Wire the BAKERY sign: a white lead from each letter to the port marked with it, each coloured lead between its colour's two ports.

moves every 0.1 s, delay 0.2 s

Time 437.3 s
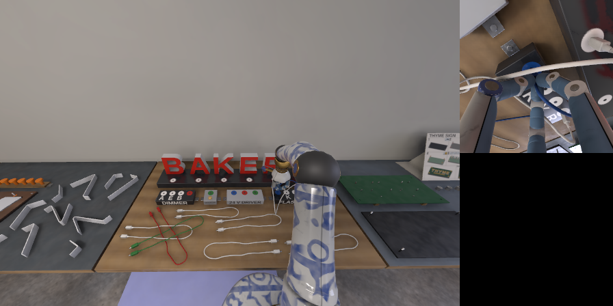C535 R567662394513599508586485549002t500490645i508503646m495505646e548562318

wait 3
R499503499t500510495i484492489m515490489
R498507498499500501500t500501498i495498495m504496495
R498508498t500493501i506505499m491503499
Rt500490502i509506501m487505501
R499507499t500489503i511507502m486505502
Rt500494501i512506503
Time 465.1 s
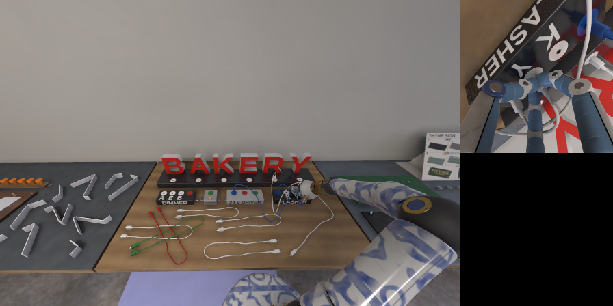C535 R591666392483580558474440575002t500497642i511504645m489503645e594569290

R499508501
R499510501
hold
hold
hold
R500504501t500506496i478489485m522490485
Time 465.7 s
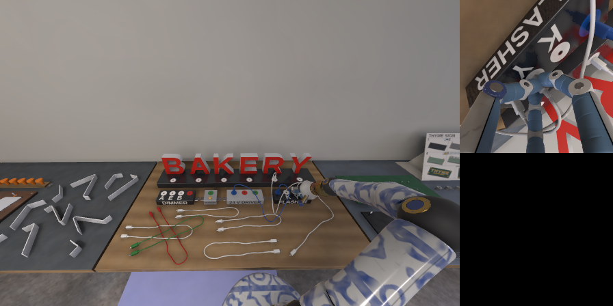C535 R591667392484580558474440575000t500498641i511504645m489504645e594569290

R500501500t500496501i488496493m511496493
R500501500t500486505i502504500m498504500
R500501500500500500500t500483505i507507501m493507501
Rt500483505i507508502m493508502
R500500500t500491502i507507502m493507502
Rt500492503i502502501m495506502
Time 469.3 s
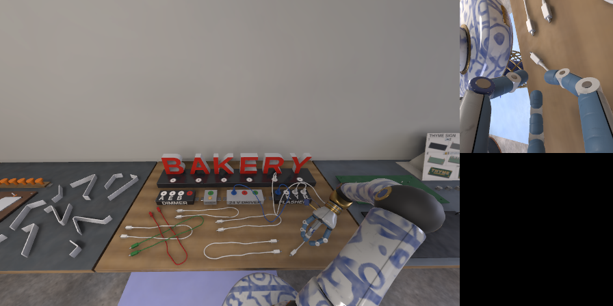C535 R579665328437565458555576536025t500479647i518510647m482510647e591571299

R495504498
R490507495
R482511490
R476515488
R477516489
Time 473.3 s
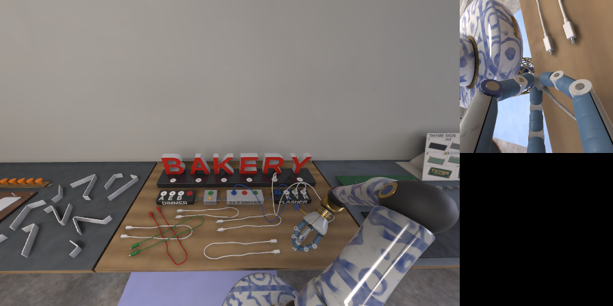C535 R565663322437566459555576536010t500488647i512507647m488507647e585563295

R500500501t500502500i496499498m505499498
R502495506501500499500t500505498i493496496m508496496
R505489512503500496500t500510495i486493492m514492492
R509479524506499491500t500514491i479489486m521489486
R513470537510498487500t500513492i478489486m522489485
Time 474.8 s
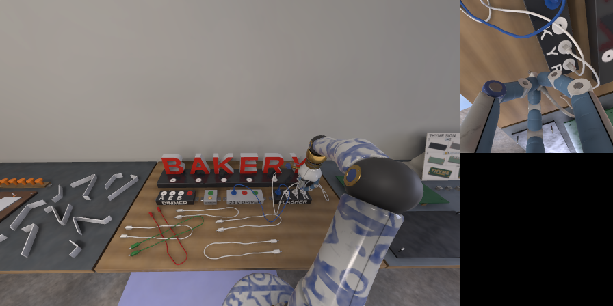C535 R588640378509599511577486562003t500495643i511503646m489503646e563551297

R522508560519498480500
R521517555517498484500
R518529542512499489500
R515537527506499494500
R510536515503499497500i476493485m524493485
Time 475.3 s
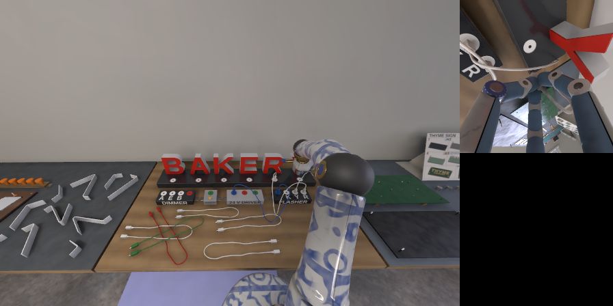C535 R600643409540582541562443553003t500495643i511504646m489503646e558557309

R507530507
R504520503
R503512501
hold
R500503500t500510494i478490486m522490486
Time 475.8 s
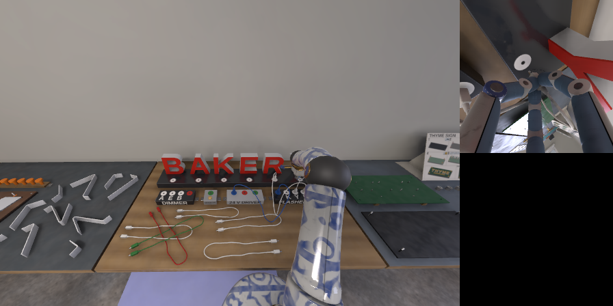C535 R604656416543579544560439551002t500496643i511504646m489504646e558567319

hold
hold
R500503500499500500500t500512493i476489484m524489484
R500505501t500513491i474488482m526488481
R501508501498500500500
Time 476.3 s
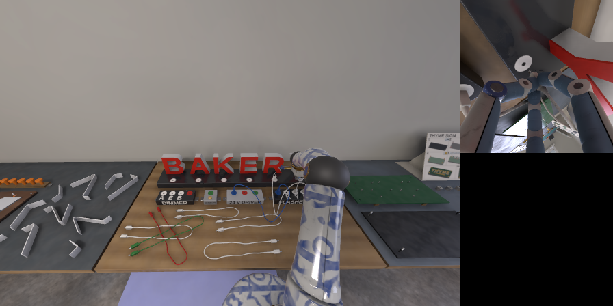C535 R604657416543579544560439552002t500496643i511504646m489503646e558568320

R501509501497500500500t500513491m527488481
R501508501497501500500
R500506501498500500500
R499504500499500500500
hold
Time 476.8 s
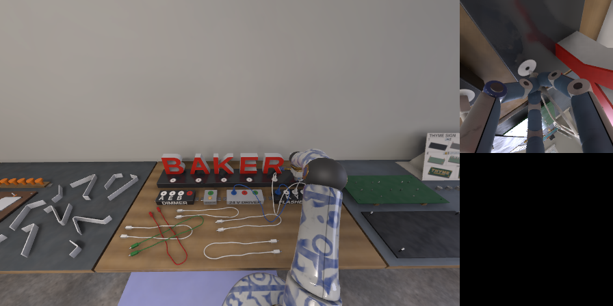C535 R605661416543581540560441554002t500497643i511504646m489503646e559570322

hold
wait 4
R501502500
R501503500
R500505500
R499506500
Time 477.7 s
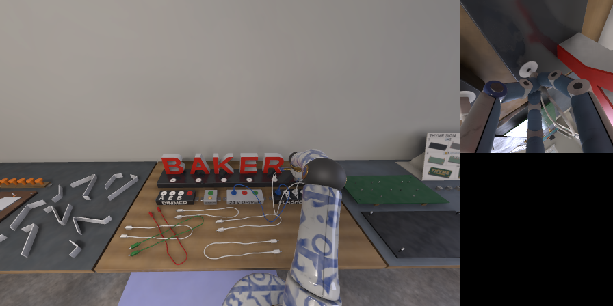C535 R605662416543581540560441554001t500497643i511504646m489503646e559571323

R500506500
R500507500
R500509500
R500510500
R501511500
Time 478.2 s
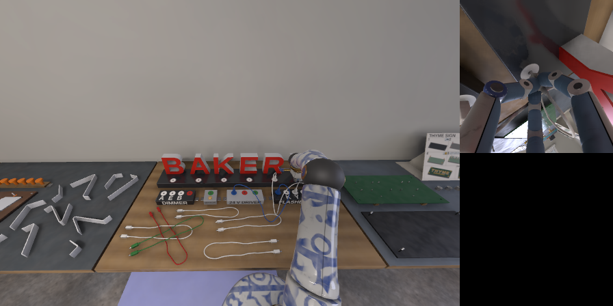C535 R604663417543581540560441554001t500497642i511504646m489503646e559571324

R501511500
hold
hold
hold
hold
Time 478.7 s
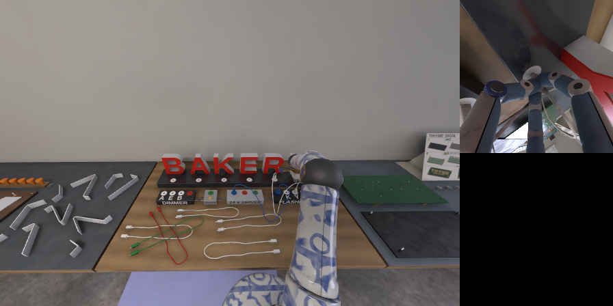C535 R604664417544580541560440554000t500499641i511504646m489504646e558572324

R502510501
R502511500
R502512500
R502513501
R502513501
hold
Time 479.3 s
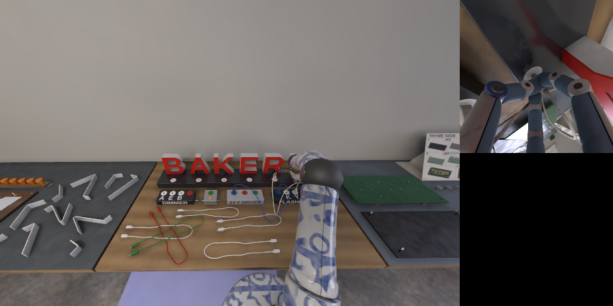C535 R604664417544580541560440554000t500500640i511504646m489504646e558572325

hold
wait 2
R502511499 B502499500
R500511496 B505498500
R499511493 B508496500
R497511491 B510495500
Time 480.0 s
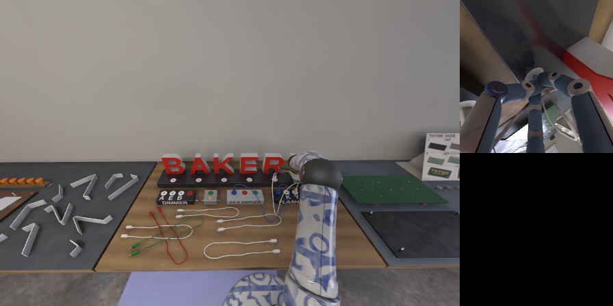C535 R604665416544580541560440554000t500501640i511504646m489504646e558571325

R497511490t500508496 B511495500
R497511489 B512495500
R497511490 B511495500
R498510492e501498498 B509495500
R499510495 B506497500
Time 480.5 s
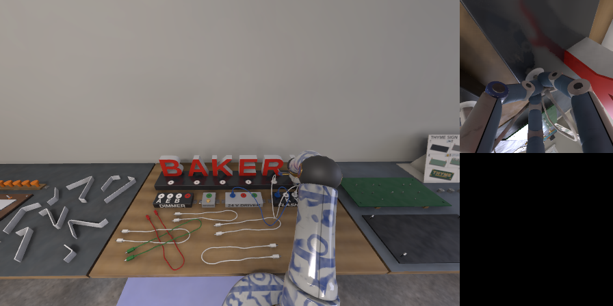C535 R602665410544580541560440554000t500501640i511504646m489504646e554567323

R501508498 B503498500
hold
hold
hold
R500500501500500500500t500506496i475488483m525488483
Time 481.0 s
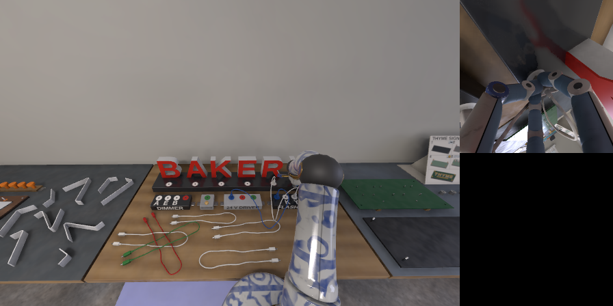C535 R600666408543580541560441554000t500501640i511504646m489504646e554566321

R500498501t500498500i484494490m516493490
R501497501t500487504i498502498m502502498
R501496500499500501500t500482506i505507501m496506501
R502491502494500506500t500482506i505507501m495507501
R503487503489500511500t500490503i505508501m495508501
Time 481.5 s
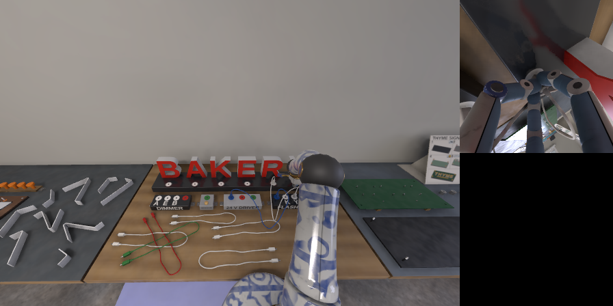C535 R600665408543581540560441554004t500494642i512502645m488502646e555566320

R505488504486500514500t500497501i502503501
R504490505486500515500i500501500m499501500
R503492505486500515500m501499500
R503495504487499514500
R502498503492499510500i500499500
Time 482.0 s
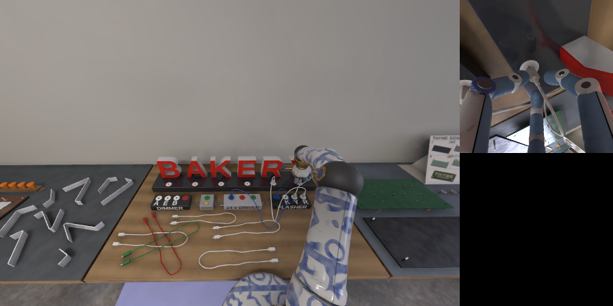C535 R601659409528593524569463563023t500481647i517510647m483511647e568572320

R501500501497500504500
hold
hold
R501506499t500503500i498499500m502498500
R501509499t500506500i496498500m504497500
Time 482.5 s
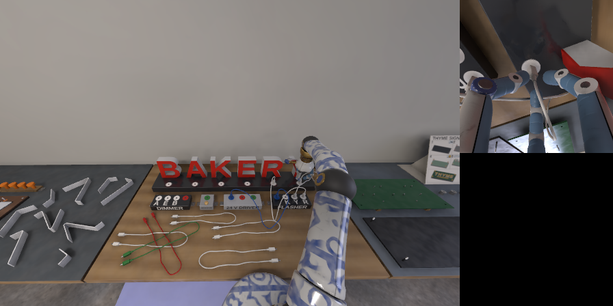C535 R602658410514598513572481566022t500481647i516509647m484509647e572583325

R501507499500500499500i496497500m504497500
Rt500506500i495497500m505497500
R500501500t500506500i495497500m505497500
Rt500506500i495497500m505497500
Ri495497500m505497500
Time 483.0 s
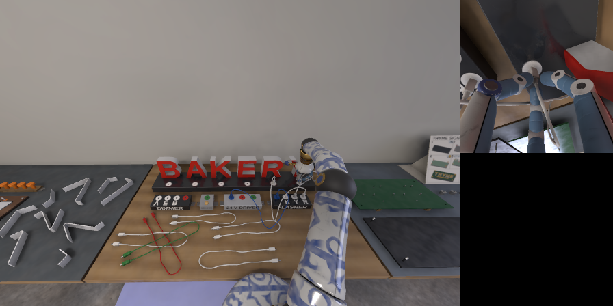C535 R602660410515598513572481566010t500488647i512507647m489506647e572583325

R500502500t500500499i495497499m501500499
R500504500t500502499i498499500m503499499
R500506499t500508496i492496495m509495495
R499507499t500513494i487493491m515491491
R500508499t500516492i483490488m519489488
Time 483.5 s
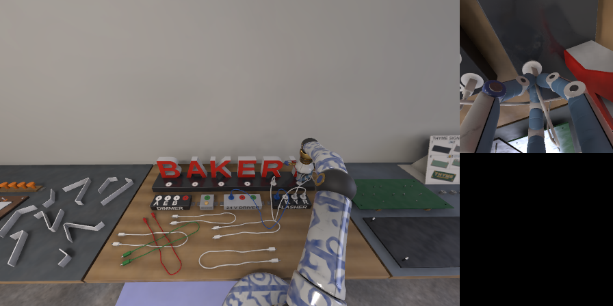C535 R602660410515598513572481566003t500490647i508504647m491505647e572583325

R500509500
R500511500
R499512500
R499514499
hold
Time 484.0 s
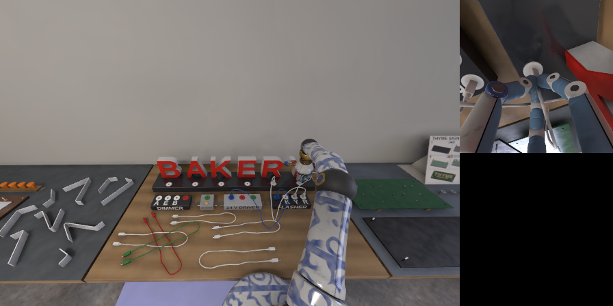C535 R602660410515598513572480566000t500494646i507505647m492506647e573582325

R500514500
hold
hold
R500508500500500500500t500509495i485490490m516488490
R500502500t500499498i495496495m506494495
R500501500t500488501i506502499m494501499
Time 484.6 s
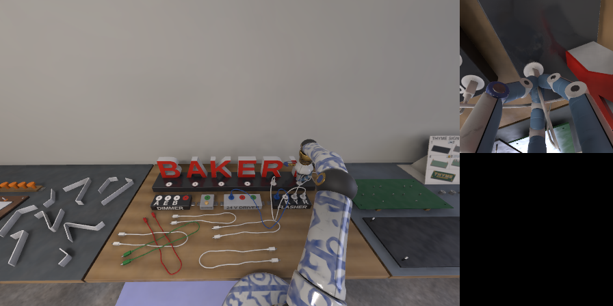C535 R602661410515598514572479566001t500495646i507506647m492507647e572582325

Rt500485501i510505500m490504500
R500500499t500486501i511506501m489505500
Rt500493501i508504501m493504501
R500500500t500498500i503502500m497501500
R500500500
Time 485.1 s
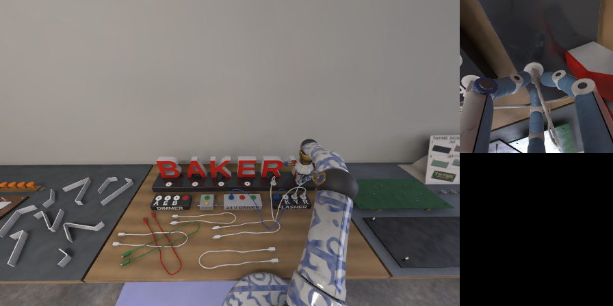C535 R602660409515598514572480566020t500481646i515509646m485509647e572581324

R500499500
R500496499
R499492499
R498488498
R496481497
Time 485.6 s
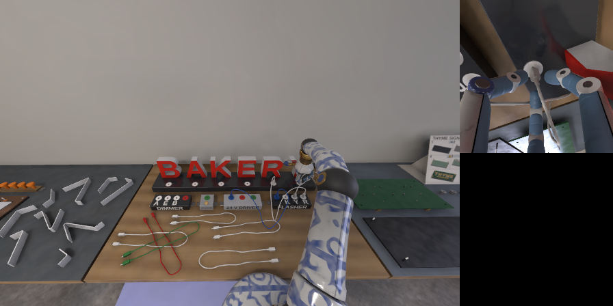C535 R602659409515598514572479566026t500479647i518511646m482510647e572580323

R495472495
R495462488
R496458478e498470476
R500463461e499460462
R504473446e497455452
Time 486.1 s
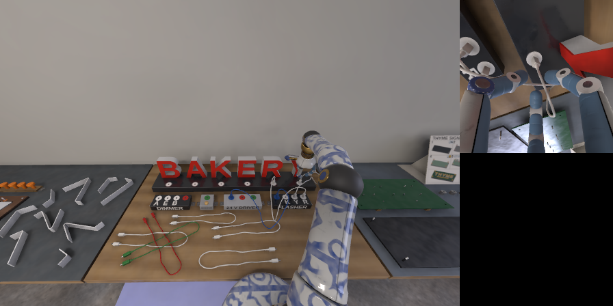C535 R600646406515598514572479566026t500479647i518511646m482510647e570573319

R505482441e494458449
R505487444e492466454
R504493459e492478467
R504496474e494488481
R502499488e498495492
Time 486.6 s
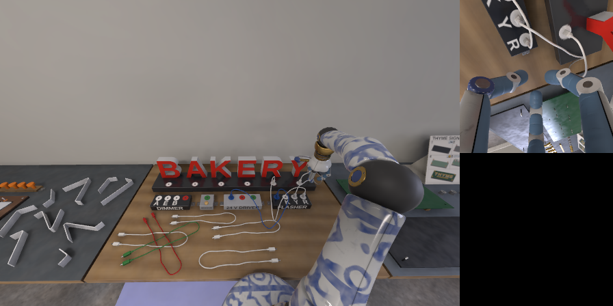C535 R601631379516598515572478566026t500479646i518511646m482510647e566550293

Re500499498
hold
R500502500
hold
B499504500
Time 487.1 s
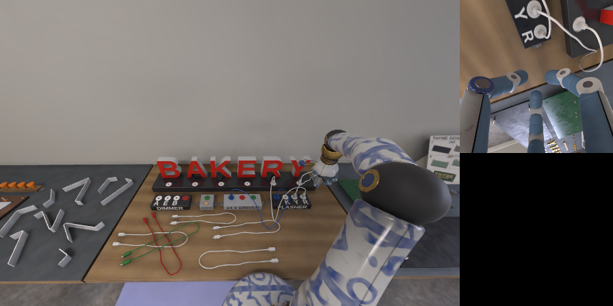C535 R602631374515598514572479566026t500479646i518511646m482510647e566549291

B498511500
B496520500
B494528500
B492535499
B491540499
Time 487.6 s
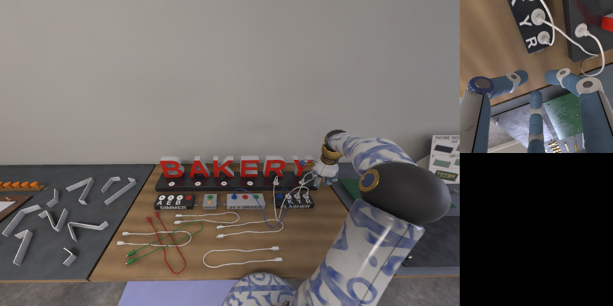C535 R602631374515598514572480566026t500479646i518511646m482510647e567549291

B490545500
B490548500
B490549499
B490549499
B489547500
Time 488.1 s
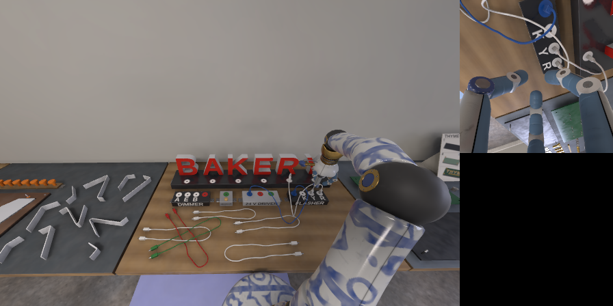C535 R602631374515598514572479566026t500479646i518511646m482510647e568549292

B490545500
B491540499
B493534499
B494527500
B496520500
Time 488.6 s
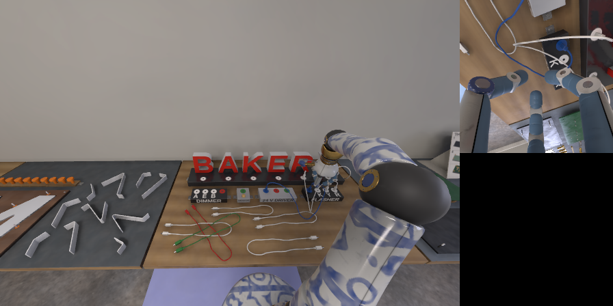C535 R602631374515598514572479566026t500479646i518511646m482510647e568549292

B497512500
hold
hold
hold
hold
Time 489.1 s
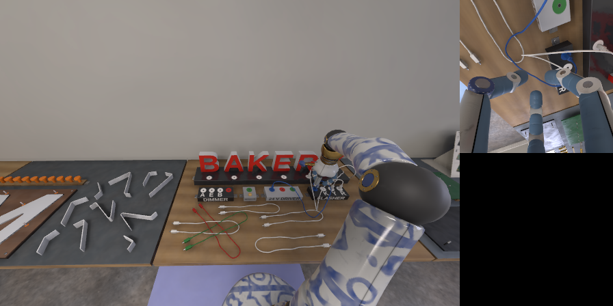C535 R602631374515598514572479566026t500479646i518511646m482510647e566549291

hold
hold
R492501500499501501500
R481501500498503502500
R465501501496508505500
R451502501493512509500
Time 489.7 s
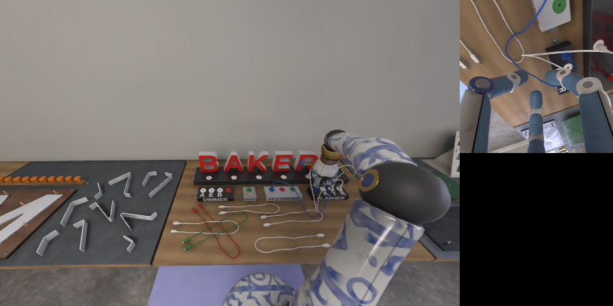C535 R599631374514598513573481566026t500479646i518511646m482510647e564549292

R441502501491516513500m501500500
R437503501490519517500
R435504500490522520500
R436505500491524522500e502507511
R436506500493525524500e504504505
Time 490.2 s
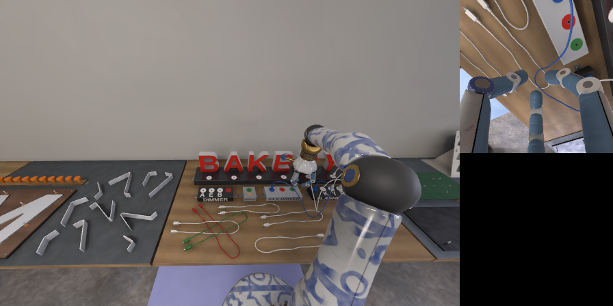C535 R571631374495600498589506544026t500479647i518511646m482510647e560551298

R435507500495525525500e503501500
R435509499497525525500
R436511499499524525500
R436515499501523524500
R438520499503522522500
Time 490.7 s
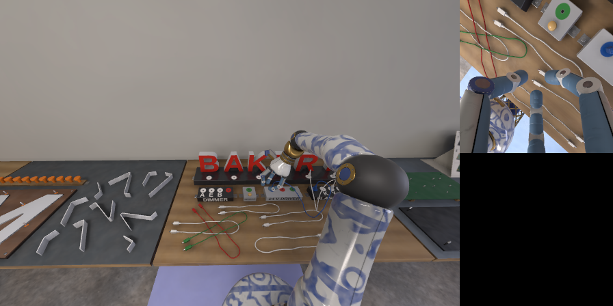C535 R535634374453588500588547501025t500479647i518511646m483510647e561550298

R442528499504520519500
R448536500505517516500e520513509
R464546502504512511500
R480549502502506505500
R490540502501502502500
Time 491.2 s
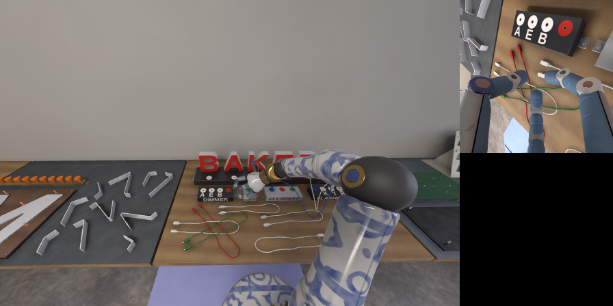C535 R507645375431569522566572479025t500479646i518511646m483510647e564552299

R495527501
R499513501
R500505500
hold
hold
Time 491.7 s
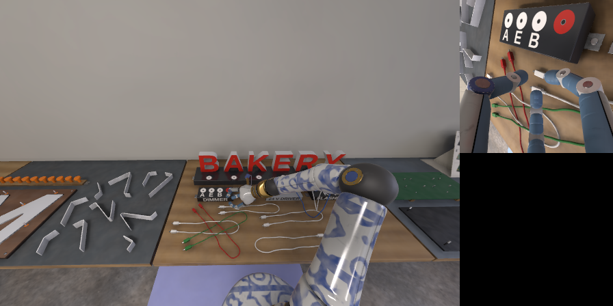C535 R500662376429565527561576477025t500479646i518511646m483510647e573564308

R496500495496502500500m499500500
R490500491490504501500
R483504495480508503500
R480509503472510504500
R483517508478508503500
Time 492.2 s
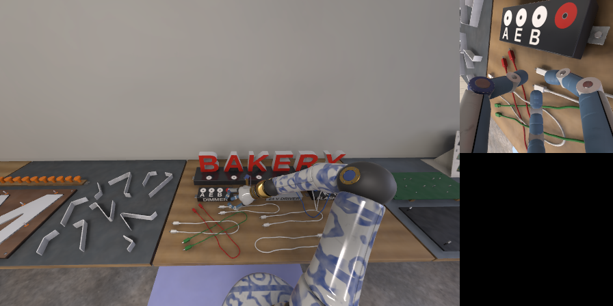C535 R498662374430567524560574470026t500479646i518511646m482510647e570562309

R489523508490504501500
R495521506
R498516504
R500511502
R501508502500500500500
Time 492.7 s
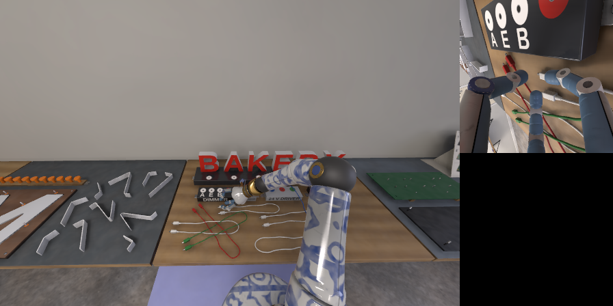C535 R491670376428569512552564444026t500479646i518511646m482510647e560567319

R500505501
R500503500
R500502496
R500502493
R500502488i501501501
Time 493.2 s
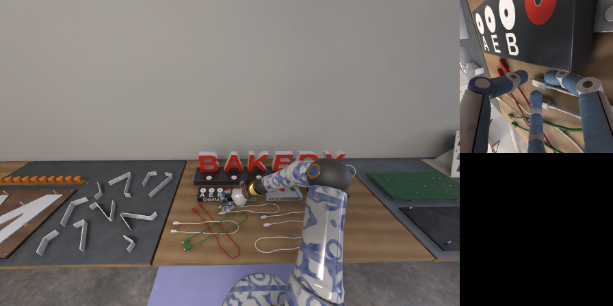C535 R491673377429569512552564444025t500479646i518510646m482510647e561570321

R500502485i501502501
R500501484
R500502484m500501500
R500502483i500503501
R500502483i500504501
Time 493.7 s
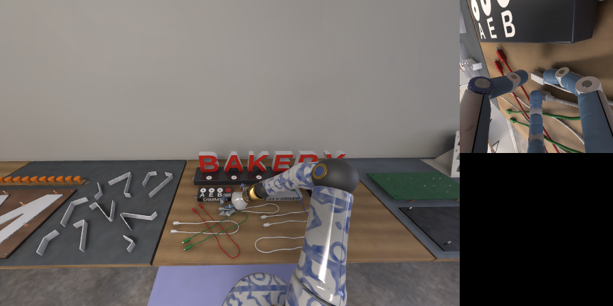C535 R491673370429569513552564444025t500479646i518509646m482509646e564567318

R500502487
R500501491i501505501m499502501e506500497
R500502495i501505501m499503501
hold
Ri502505501
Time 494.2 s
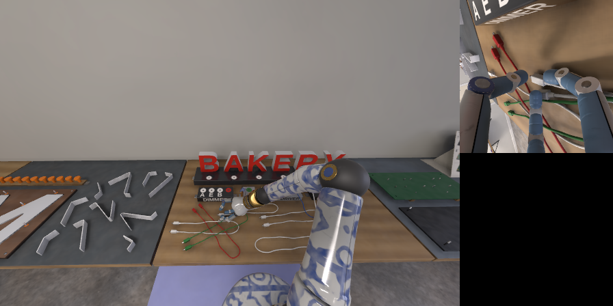C535 R491673364429569513552564444024t500479646i517509646m482509646e567567315

hold
R500501499
R501494500m499504501
R502487500501498500500i501505501m499504501
R504485501506490499500i500501500m500501500
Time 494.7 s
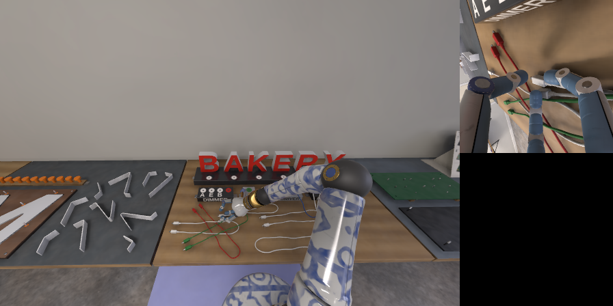C535 R492672363429569512552564444027t500479646i518512647m482511647e566566315

R507487501513481499500i499497500m500499500
R509492501518474500500m500498500
R510495501519471501500
R515497502516473502500
R521497502512479503500
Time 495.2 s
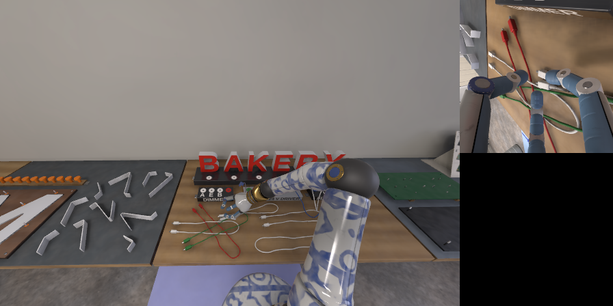C535 R495666363426568503566573481026t500479647i518511647m482511647e567564313

R523497501507489502500
R519498501
R510500500500499500500
hold
hold
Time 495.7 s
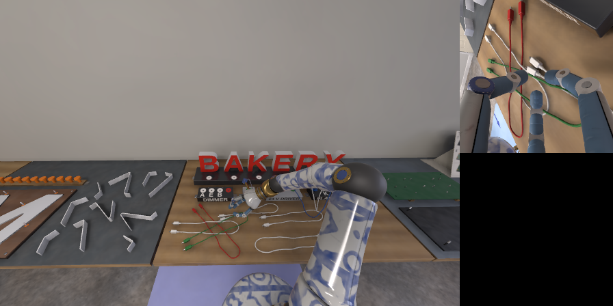C535 R504664364425566497566575503026t500479647i518511647m482511647e572566312

hold
R494502501
R486505503500498500500
R476507504500496500500
R471509504500495500500
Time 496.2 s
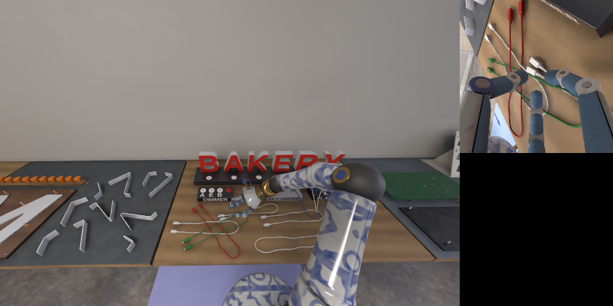C535 R502665364425566495565576504026t500479647i518511647m482511647e571567314

R472510503500495500500
R477511502500496500500e493512514
R484511501e497511510
R491510501e498507506
R495508500
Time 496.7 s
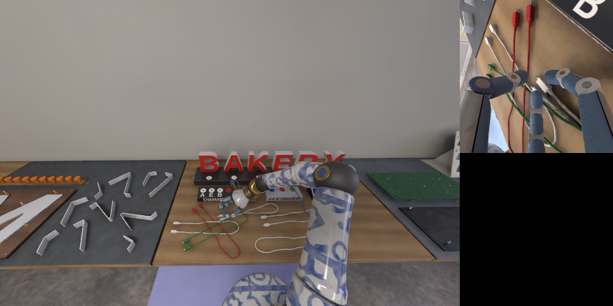C535 R489670365425566489565576508026t500479647i518511647m482511647e566573321

R498505500
R499503502
R499502505
R499502507
R499502507
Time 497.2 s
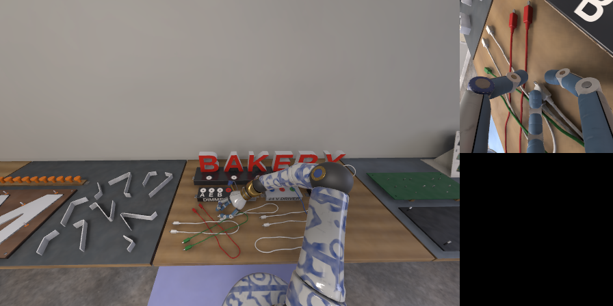C535 R488672367425566489565576508025t500479647i518511647m482508646e565574323

R499502506m501503500
R499501506m501504500
R501499503
R504497499m500505501
R508496495
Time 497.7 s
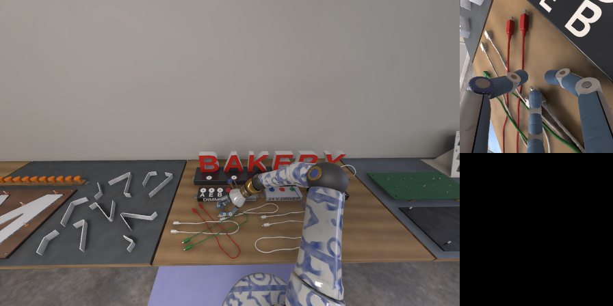C535 R487672369425566489565575508025t500479647i518511647m483510646e564575324

R511497493m499500500
R508499494m499498500
hold
R500501500
hold
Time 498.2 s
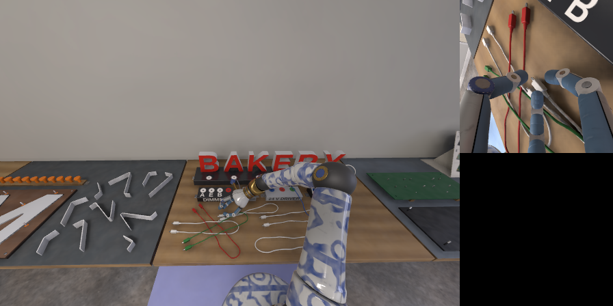C535 R491670367425566490565576509026t500479647i518511647m482511646e566573322

R501501500
R503502499501499500500
R506504498501500500500
R507506498500504500500
R506507498500508500500
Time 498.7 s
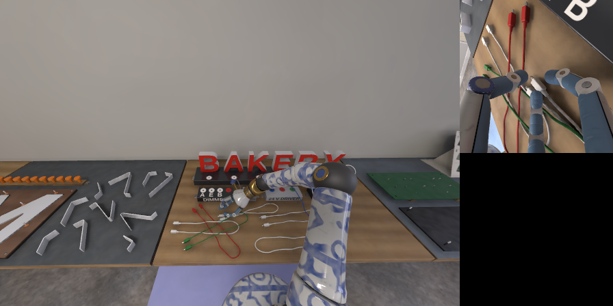C535 R492670367425566490565575510026t500479647i518511647m482511647e566573322

R503506499500507500500
R501505500
R499505502
R499505504
R499504505
